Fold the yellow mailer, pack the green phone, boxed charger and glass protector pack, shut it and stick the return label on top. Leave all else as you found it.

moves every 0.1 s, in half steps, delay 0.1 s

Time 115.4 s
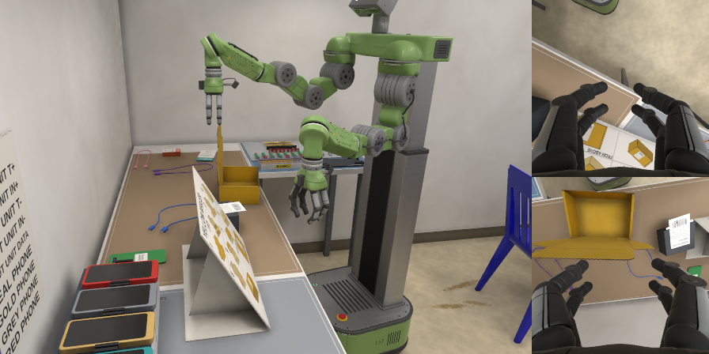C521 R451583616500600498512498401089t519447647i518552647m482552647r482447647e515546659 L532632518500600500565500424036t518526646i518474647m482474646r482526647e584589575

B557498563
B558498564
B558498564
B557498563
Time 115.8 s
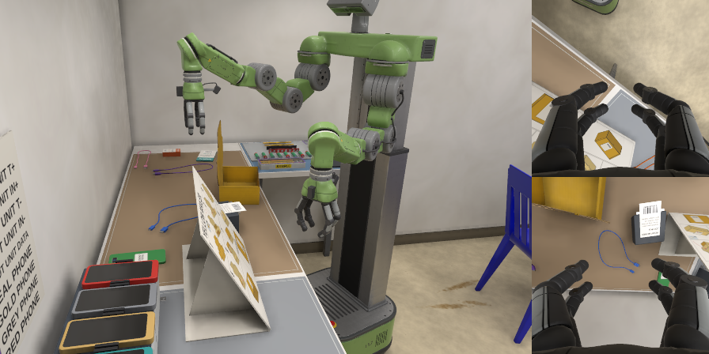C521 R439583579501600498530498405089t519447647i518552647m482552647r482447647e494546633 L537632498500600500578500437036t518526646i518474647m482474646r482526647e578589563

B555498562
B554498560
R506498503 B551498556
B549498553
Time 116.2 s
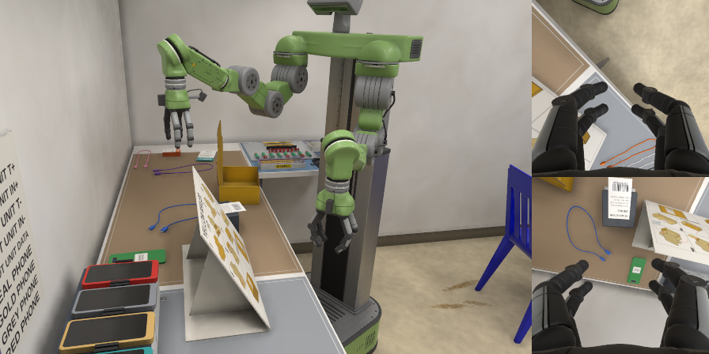C521 R434583542501600498546498411089t519447647i518552647m482552647r482447647e479546605 L544632479500600500588500452036t518526646i518474647m482474646r482526647e573589550

B545498550
B541498546
B537498541
B532498536
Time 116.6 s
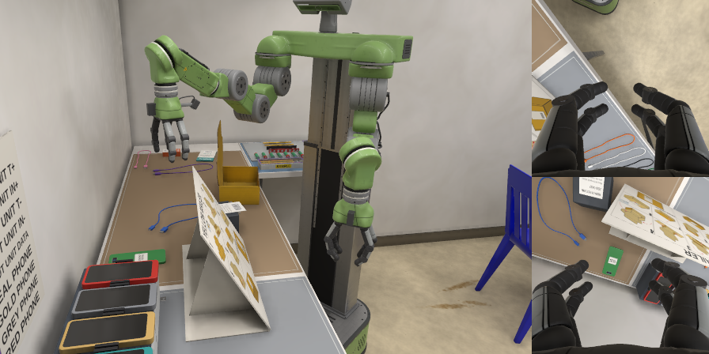C521 R435584511501600499558498418089t519447647i518552647m482552647r482447647e470546579 L553632465500600500593500465036t518526646i518474647m482474646r482526647e571589539

B527498530
B522498524
B517499518
B510499512
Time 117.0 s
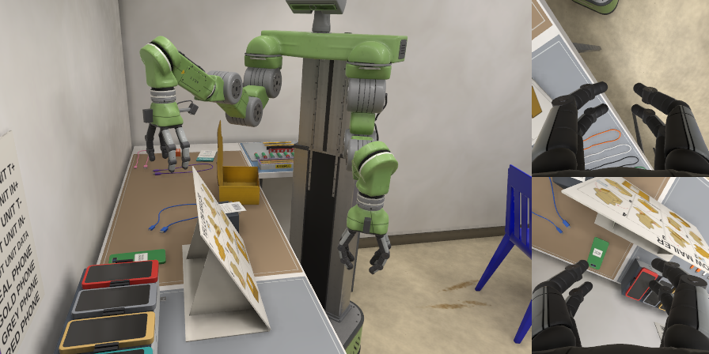C521 R437583494501600499564498423089t519447647i518552647m482552647r482447647e467546563 L558632457500600500596500472036t518526646i518474647m482474646r482526647e571589533

hold
Le497510489
hold
hold
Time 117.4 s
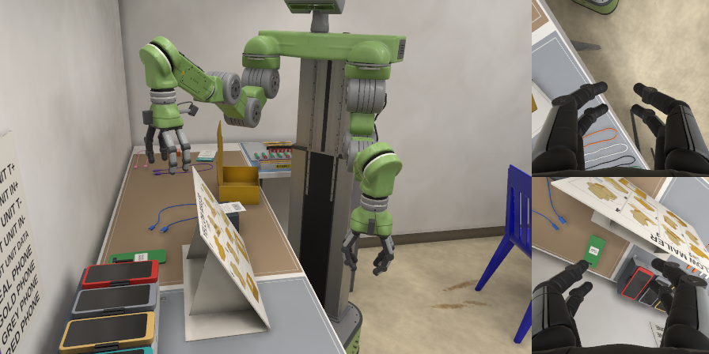C521 R438583492501600499565498424089t519447647i518552647m482552647r482447647e466546560 L560632457500600500596500474036t518526646i518474647m482474646r482526647e571589531

hold
hold
R482534510500508500500
R466568523500514500500
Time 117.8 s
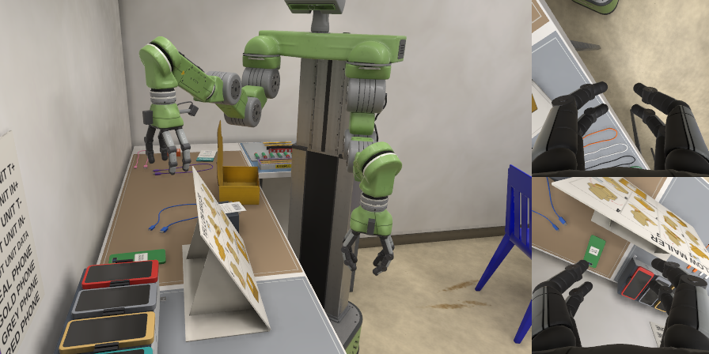C521 R438584491501600499565498424089t519447647i518552647m482552647r482447647e466546560 L560632456500600500596500474036t518526646i518474647m482474646r482526647e571589531

R458590529500518500500
R454586527500518500500
R455588526501518501500
R456588524501518501500
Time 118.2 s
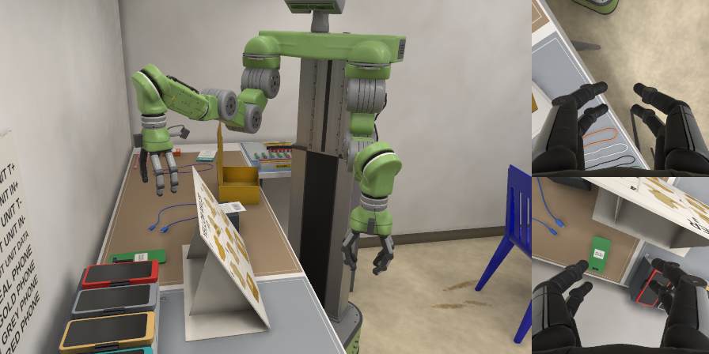C521 R429601496501600499555498417089t519447647i518552647m482552647r482447647e463560562 L560632457500600500596500474036t518526646i518474647m482474646r482526647e571589531

R459588524500518500500
R459586524499520501500
R458586526499518501500
R458588526501518501500
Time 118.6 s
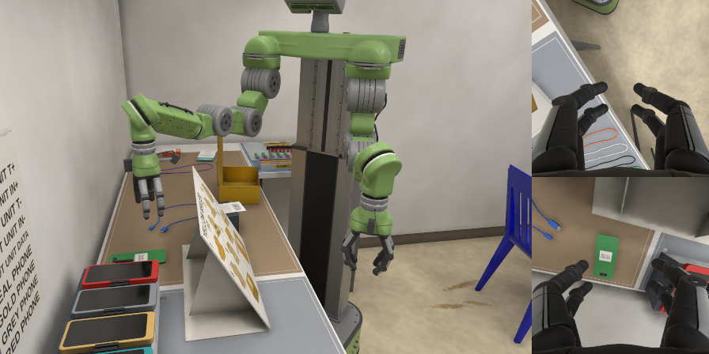C521 R421617500501600499545499411089t519447647i518552647m482552647r482447647e459572566 L560632456500600500596500474036t518526646i518474647m482474646r482526647e571589531

R456586524501518501500
R458586523499518501500
R456586524499518501500
R461580523499518501500
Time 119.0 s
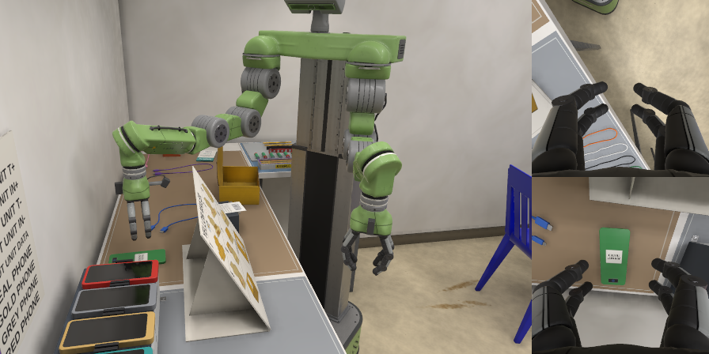C521 R411638505501600500532500405089t519447647i518552647m482552647r482447647e455582568 L560632457500600500596500474036t518526646i518474647m482474646r482526647e571589531

R473550516
R490518507499504501500
hold
hold
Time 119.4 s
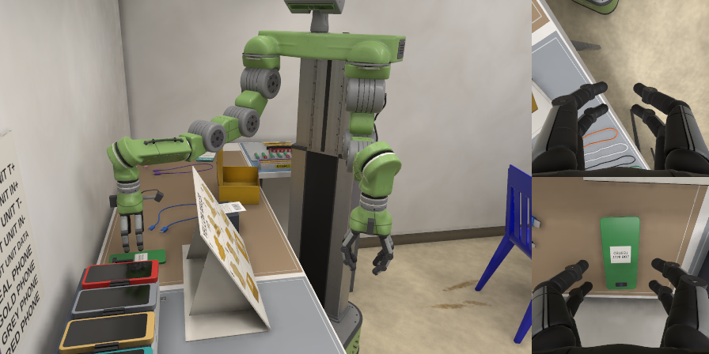C521 R406647508501600500525500403089t519447647i518552647m482552647r482447647e453587570 L559632457500600500596500474036t518526646i518474647m482474646r482526647e571589531

hold
hold
R501498501
R503498500
hold
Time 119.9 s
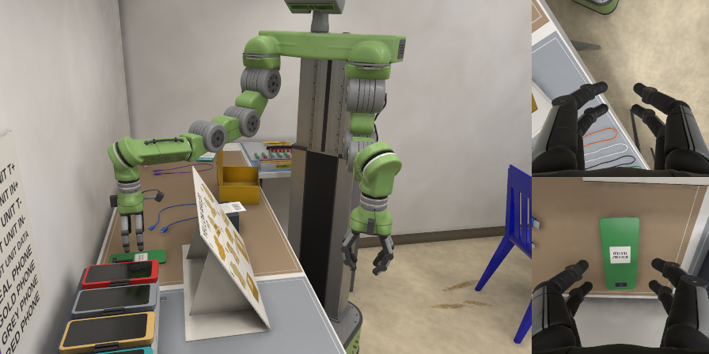C521 R407647508500600500525500403089t519447647i518552647m482552647r482447647e453587570 L560632457500600500596500474036t518526646i518474647m482474646r482526647e571589531

hold
hold
R501532504
R501562504501502501500
R503566506
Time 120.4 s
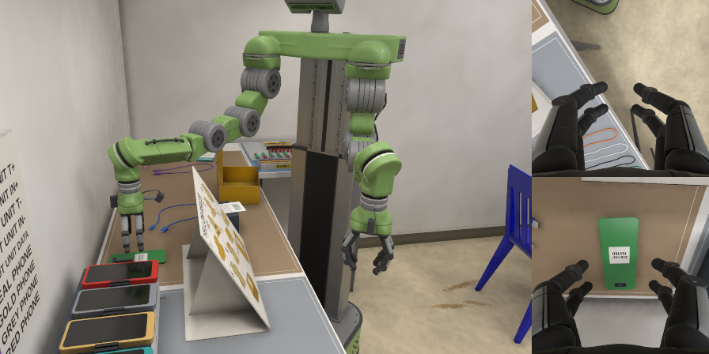C521 R407649507500600500525500403089t519447647i518552647m482552647r482447647e453587570 L560632457500600500596500474036t518526646i518474647m482474646r482526647e571589531

R501546501
R500536503
R500532503
R501520504
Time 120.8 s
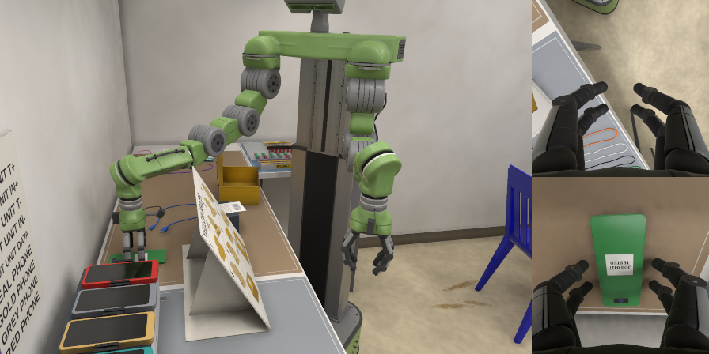C521 R407660507500600501524501403089t519447647i518552647m482552647r482447647e453590569 L560632457500600500596500474036t518526646i518474647m482474646r482526647e571589531

hold
Ri500501500m500501500
Rt500504500i500498500m500498500r500502500
Rt500506500i500495500m500496500r500505500
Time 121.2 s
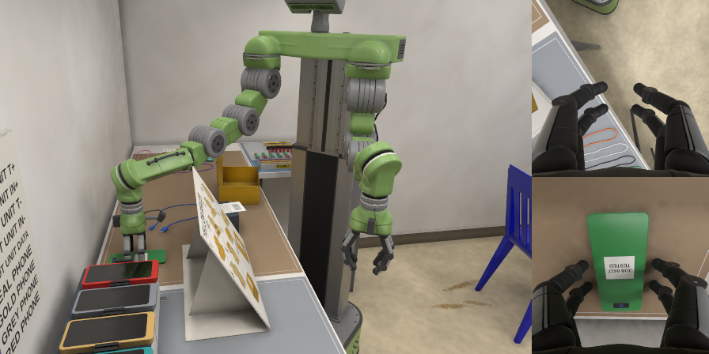C521 R407662507500600500524500403089t519448647i518552647m482552647r482447647e453591569 L560632457500600500596500474036t518526646i518474647m482474646r482526647e571589531

Rt500505500
Ri500495500m500495500r500505500
Ri500495500m500495500r500505500
Rt500501500i500495500m500495500r500505500
Ri500494500m500495500r500505500
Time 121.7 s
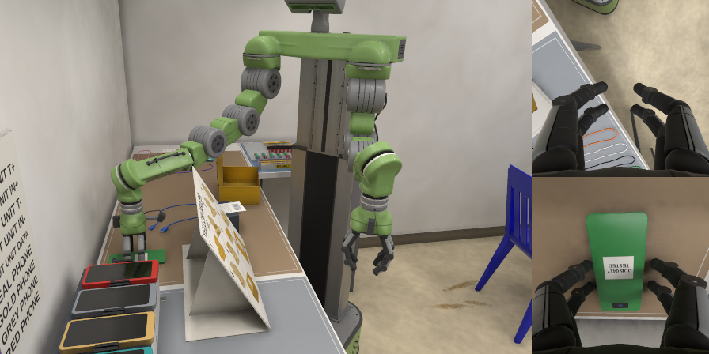C521 R407663507500600500524500403080t519453647i518549646m482549646r482452646e453591569 L560632457500600500596500474036t518526646i518474647m482474646r482526647e571589531

Rt500502500i500494500m500495500r500505500
Rt500502500i500494500m500495500r500505500
Rt500502500i500494500m500495500r500505500
Rt500498500m500494500r500501500
Ri500494500
Rm500495500
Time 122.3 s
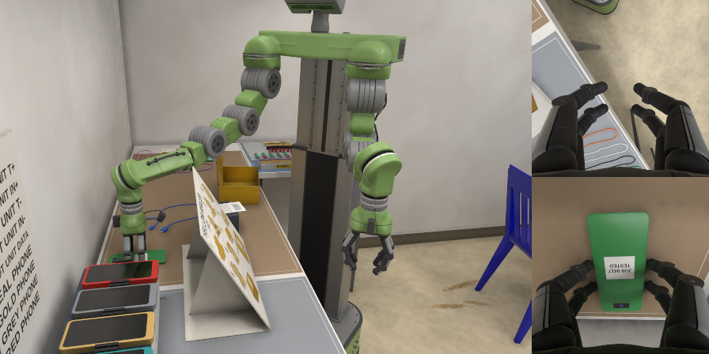C521 R407663507500600500524500403075t519453647i518543646m482544646r482455646e453591569 L560632457500600500596500474036t518526646i518474647m482474646r482526647e571589531

Rm500495500
Ri500500501m500495500
Rt500504500i500495500m500495500r500506500
Rt500509499i500488499m500488499r500513499
Rt500513499i500481498m500482498r500519498
Ri500481498m500481498r500519498
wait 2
R503484506e501508501
R503460506e503502503
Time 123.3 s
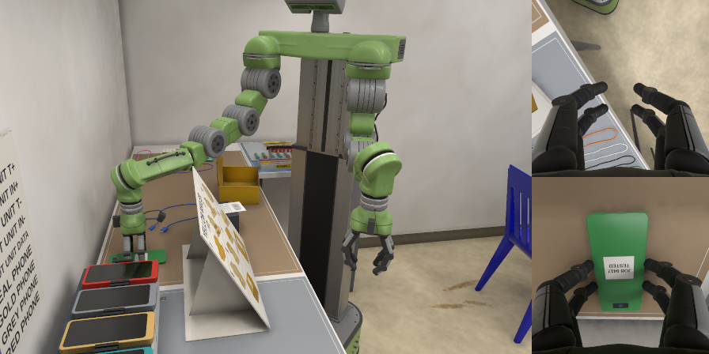C521 R407663507500600500524500403069t519456646i518541646m482541646r482457646e453591569 L560632457500600500596500474036t518526646i518474647m482474646r482526647e571589531

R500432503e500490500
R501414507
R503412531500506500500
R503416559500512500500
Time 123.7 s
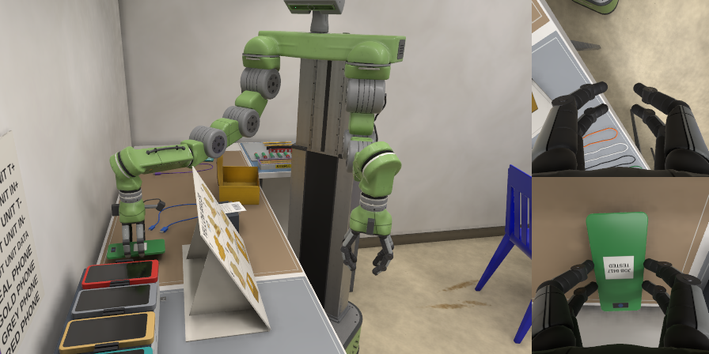C521 R407652508499600500524500403069t519456646i518541646m482541646r482456646e454591570 L559632457500600500596500474036t518526646i518474647m482474646r482526647e571589531

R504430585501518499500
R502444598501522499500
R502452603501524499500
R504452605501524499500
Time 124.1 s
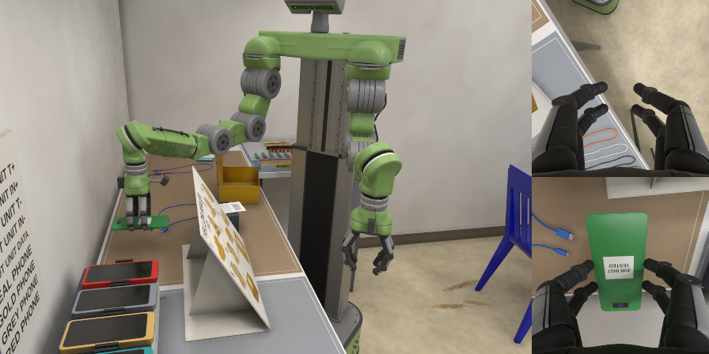C521 R408639520499600500515500401069t519456646i518541646m482541647r482456646e457592581 L560632457500600500596500474036t518526646i518474647m482474646r482526647e571589531

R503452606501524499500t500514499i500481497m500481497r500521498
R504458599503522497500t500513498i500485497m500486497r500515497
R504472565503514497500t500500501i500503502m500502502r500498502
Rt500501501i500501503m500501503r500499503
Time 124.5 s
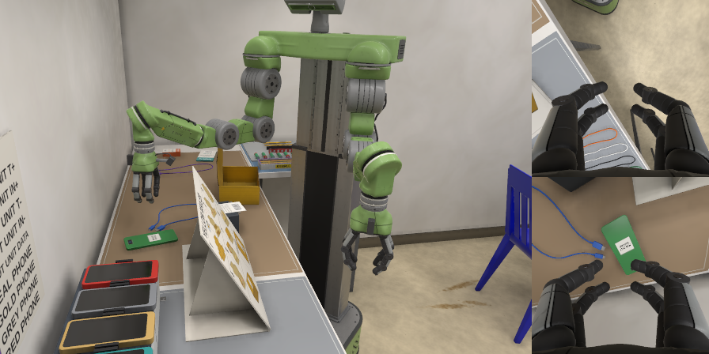C521 R409628543499600499497499400034t519471645i518520644m482521644r482478644e462591594 L560632457500600500596500474036t518526646i518474647m482474646r482526647e571589531

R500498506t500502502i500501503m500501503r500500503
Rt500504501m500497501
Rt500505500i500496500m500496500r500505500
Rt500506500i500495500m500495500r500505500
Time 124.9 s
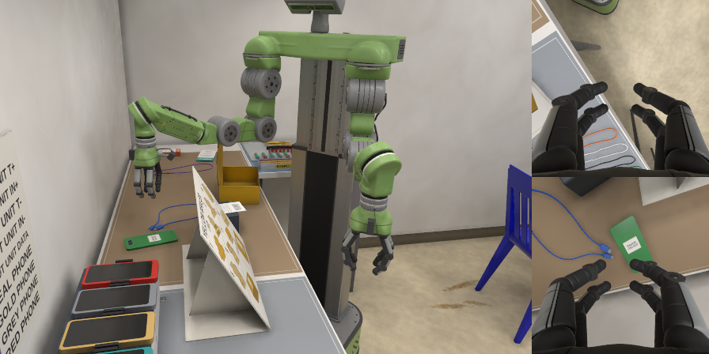C521 R409627546500600500495500400031t519474647i518521647m482521647r482478647e463589596 L559632457500600500596500474036t518526646i518474647m482474646r482526647e571589531

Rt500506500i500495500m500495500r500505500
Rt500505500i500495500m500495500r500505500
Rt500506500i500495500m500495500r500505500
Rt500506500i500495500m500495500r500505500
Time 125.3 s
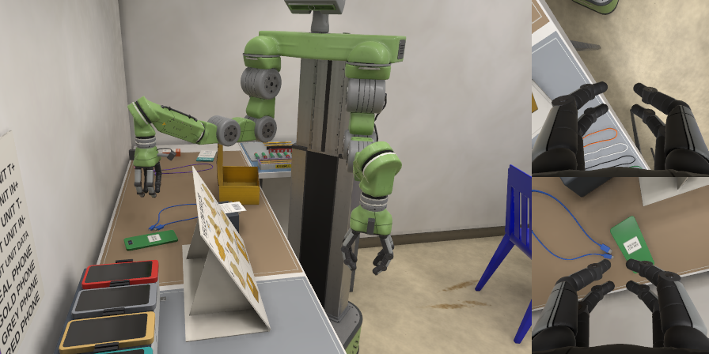C521 R409627546500600500495500400020t519480647i518515647m482515647r482484647e463589596 L560632457500600500596500474036t518526646i518474647m482474646r482526647e571589531

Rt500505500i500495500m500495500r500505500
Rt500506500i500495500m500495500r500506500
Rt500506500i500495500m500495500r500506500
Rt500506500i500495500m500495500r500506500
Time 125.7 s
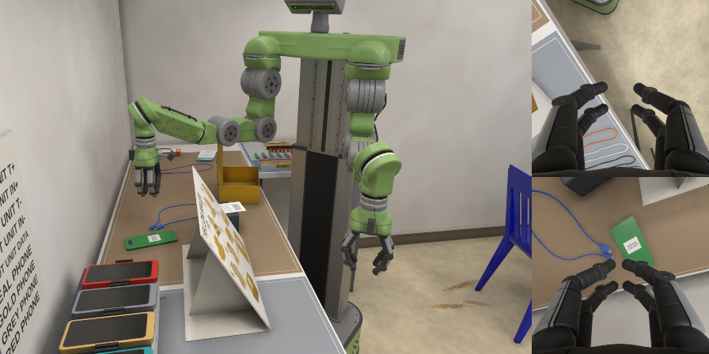C521 R409627546500600500495500400008t519486647i518510647m482510647r482489647e463589596 L560632457500600500596500474036t518526646i518474647m482474646r482526647e571589531

R493500496500494500500t500494500i500508500m500508500r500492500
R481504485500482500500t500487500i500515500m500515500r500485500
R471508478500472500500t500482500i500520500m500519500r500481500e473496476
R469508475499470501500t500482500i500520500m500520500r500480500e473490476
